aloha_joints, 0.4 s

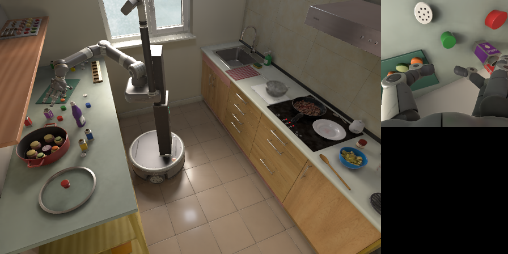R joints 45 78 92 104 -115 82 -38, 695 123 84, 37 16 -92, 19 95 25, 42, tips 0 -34 157, 30 122 159, 0 31 160, -30 122 159. Torso joints 801. Base. Camera -294 1589 1122, -3 -73 -68, -100 4 0
[0.782, 1.358, 1.599, 1.807, -2.016, 1.436, -0.670, 0.28, 0.000, -0.034, 0.157, 0.030, 0.122, 0.159, 0.000, 0.031, 0.160, -0.030, 0.122, 0.159, 0.801, 0.000, 0.000, 0.000]

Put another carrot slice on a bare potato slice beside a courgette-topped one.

[0.854, 1.365, 1.549, 1.689, -1.980, 1.484, -0.726, 0.28, 0.000, -0.034, 0.157, 0.030, 0.125, 0.156, 0.000, 0.031, 0.159, -0.030, 0.125, 0.156, 0.802, 0.000, 0.000, 0.000]
